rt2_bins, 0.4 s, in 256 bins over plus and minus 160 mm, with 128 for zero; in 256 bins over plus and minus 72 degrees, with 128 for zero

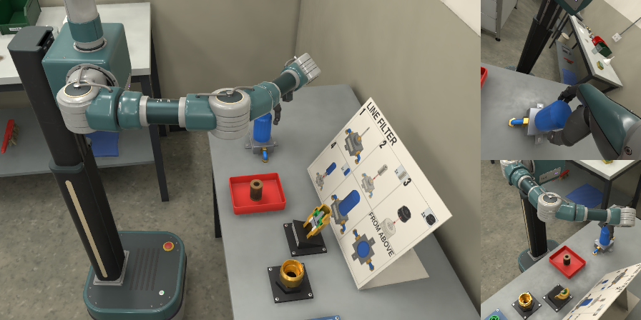R 506 90 115, 0 1 -100, -94 34 1, 65, tips 15 7 124, 24 87 125, 7 87 125, -10 41 61, -22 40 55. Base. Camera 425 -958 968, 1 71 -70, 100 0 1

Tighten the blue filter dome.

0 127 128 128 128 128 216 92 128 129 128 128 127 128 128 127 128 128 127 130 128 127 131 128 128 128
